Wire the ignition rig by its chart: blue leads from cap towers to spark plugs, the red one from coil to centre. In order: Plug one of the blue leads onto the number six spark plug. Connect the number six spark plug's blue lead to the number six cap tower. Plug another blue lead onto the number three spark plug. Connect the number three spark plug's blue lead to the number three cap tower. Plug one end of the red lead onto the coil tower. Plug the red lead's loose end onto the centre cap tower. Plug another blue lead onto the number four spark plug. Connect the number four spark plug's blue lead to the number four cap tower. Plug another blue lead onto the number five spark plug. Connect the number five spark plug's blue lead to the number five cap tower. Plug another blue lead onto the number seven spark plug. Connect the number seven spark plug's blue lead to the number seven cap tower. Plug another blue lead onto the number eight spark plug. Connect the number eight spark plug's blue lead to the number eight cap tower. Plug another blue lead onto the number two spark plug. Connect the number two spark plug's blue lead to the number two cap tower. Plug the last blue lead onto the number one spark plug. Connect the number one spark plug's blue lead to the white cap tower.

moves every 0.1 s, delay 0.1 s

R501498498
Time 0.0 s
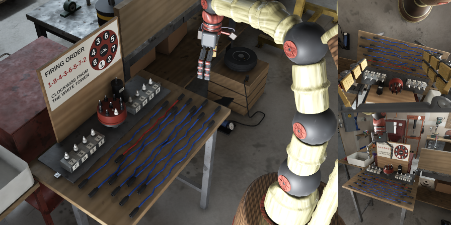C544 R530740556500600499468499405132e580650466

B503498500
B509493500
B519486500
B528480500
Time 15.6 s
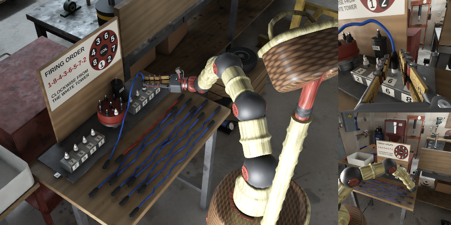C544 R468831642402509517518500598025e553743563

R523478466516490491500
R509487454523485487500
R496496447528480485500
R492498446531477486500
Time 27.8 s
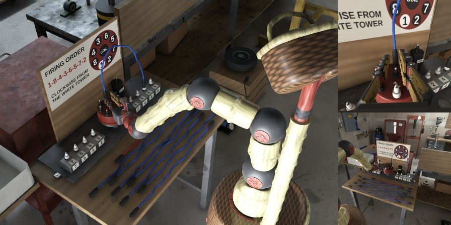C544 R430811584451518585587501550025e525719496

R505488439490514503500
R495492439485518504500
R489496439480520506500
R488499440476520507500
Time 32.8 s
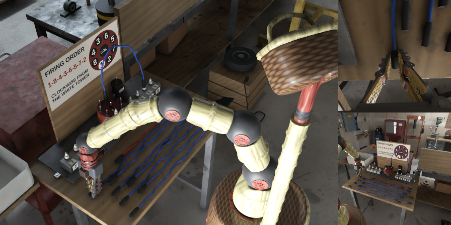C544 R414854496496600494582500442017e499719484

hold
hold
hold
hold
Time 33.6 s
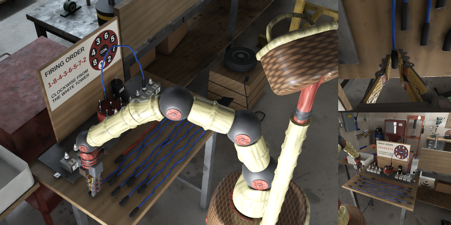C544 R415849498497600497583501444016e501717484

R494469527525487496500
R493475533532485494500
R492480536536483494500
R491480538537483494500
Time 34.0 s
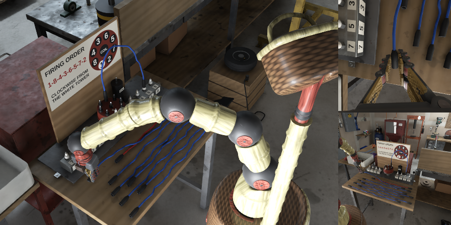C544 R412839510501594535593512465016e500716477

R491479538537484495500
R492478538538484495500
R492479537538483496500
R491478536538482497500
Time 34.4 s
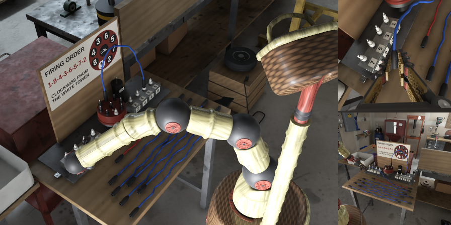C544 R408831525494566575599515494016e497721472

R491478537537481497500
R490477538536480498500
R489481539532480499500
R488486540528480500500
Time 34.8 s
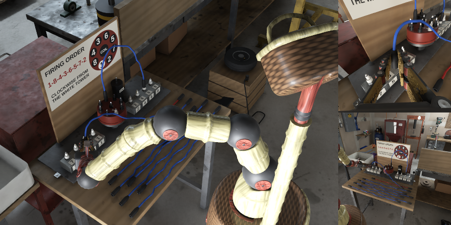C544 R403822542470521593595506529016e495728473

R490497535521484500500
R492508525512490500500
R495511514
Re498517503
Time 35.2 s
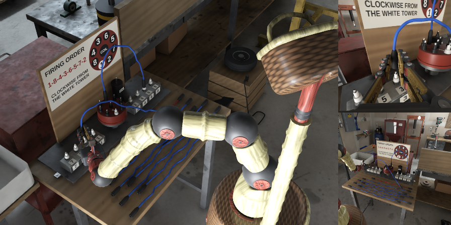C544 R400825551459507591591501541016e493736480

R501500501
hold
hold
hold
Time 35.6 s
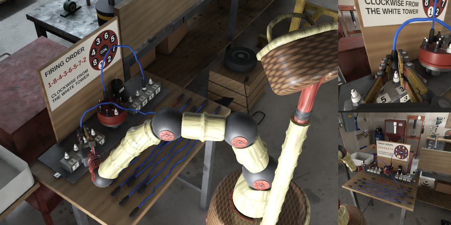C544 R400825551459508591591501541016e494737480

hold
R501498501
hold
R501498502
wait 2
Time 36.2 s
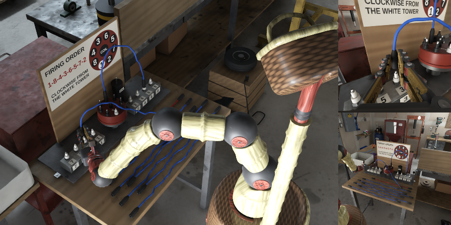C544 R400825552459508591591501541016e494737480

hold
R503504500501500499500
R504510501501499499500
R503515501
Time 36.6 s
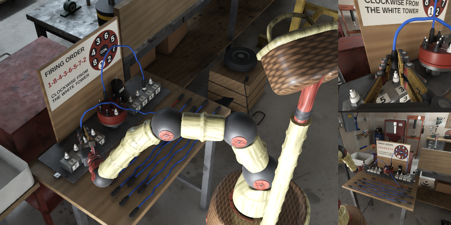C544 R400827552459507591591499542016e493738481

R502514501
R502514500
R502514500499500499500
R503519500497500498500
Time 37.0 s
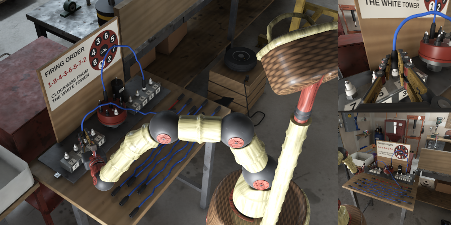C544 R400832552458506591591500542016e491742481

R504524500495500497500
R505527500494500496500
R506532500
R506532500494499495500
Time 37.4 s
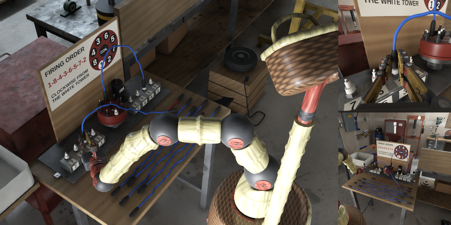C544 R400834552459507591591501541016e489745481

R506527500
R505519500495499496500
R504511500497500497500
R503502501498500497500
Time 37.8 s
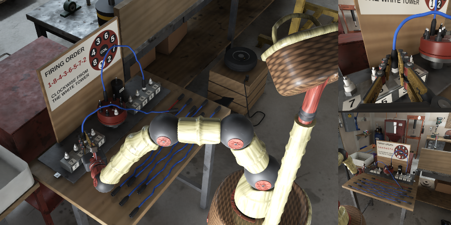C544 R400834552458507591591500542016e490745481

R503495501499500498500
R503494501500500499500
hold
hold
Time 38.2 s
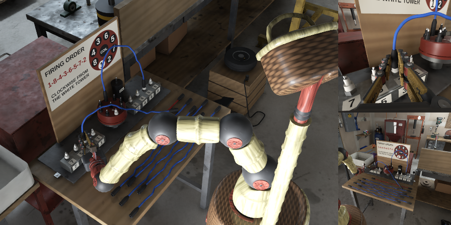C544 R400834552458508591591499542016e491743481

R503494500500500501510
R503494500500500501509
hold
hold
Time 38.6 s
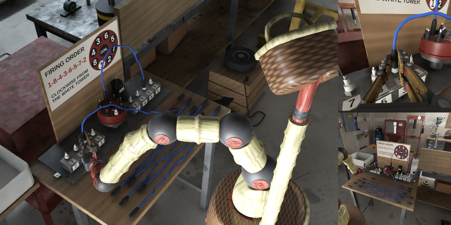C544 R400834552458508590591499542017e491743481

hold
hold
R501498499
R503496493
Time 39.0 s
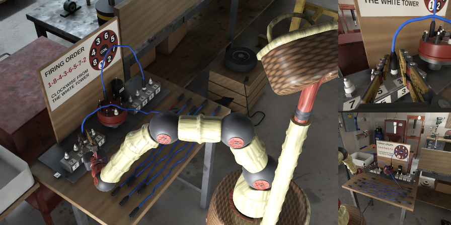C544 R401833552458507591591499542025e491742481

R509490485
R519480478496503504500
R527474480492506510500
R532476497486512518500
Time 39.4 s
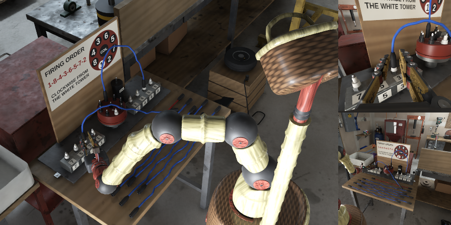C544 R408825543462510592592510537025e496734476

R534486516481517525500
R534491527479520529500
R533492528480521530500
R533490526481522531500
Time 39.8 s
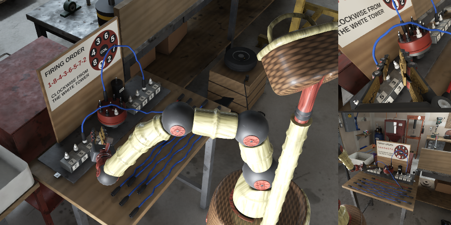C544 R420822552478523595588547509025e503726478

R533490525482523531500
R532491524484524531500
R532492524485525531500
R531493524487525531500
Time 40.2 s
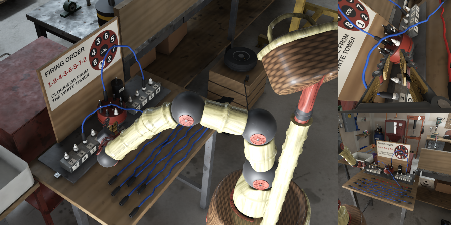C544 R432819561496538592556578470025e511720483

R531494524488526531500
R531496523489527530500
R530497523489527530500
R530499523490528529500
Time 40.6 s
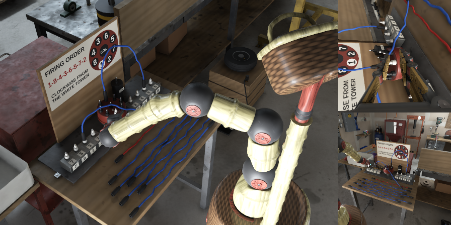C544 R444818570509553584504584446025e518715488

R530500523491529529500
R529502522492530528500
R529503522493530527500
R529504522493531527500
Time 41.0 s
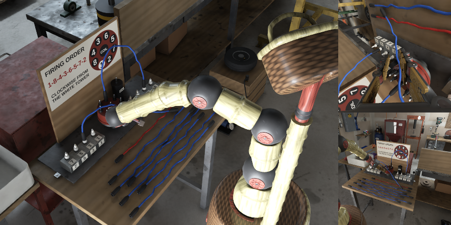C544 R456820579517568572449568447025e524713493

R529505522494532526500
R529507521495533525500
R528509521495533524500
R528510521496533524500
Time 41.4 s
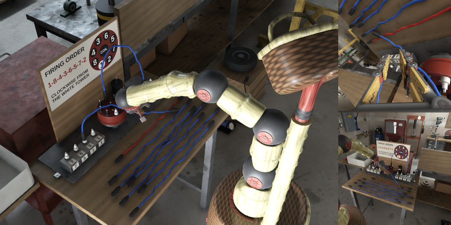C544 R467823588520579557411540477025e529713499

R528510520496534523500
R528511520496535522500
R527511520496535521500
R527513520497536521500
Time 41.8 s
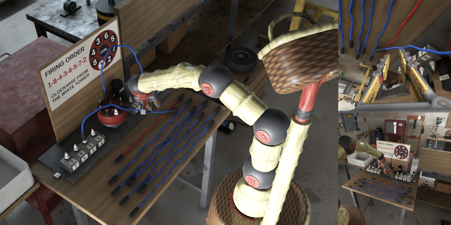C544 R478828596519588543403510522025e533714506

R527512520497536520500
R527511519497536519500
R527511519497536518500
R526511518498536517500
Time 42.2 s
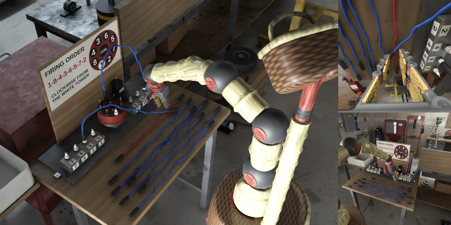C544 R488834605513594530427488568025e538715513

R523510517498533516500
R518507513498526513500
R513504508499518508500
R507501503500510504500
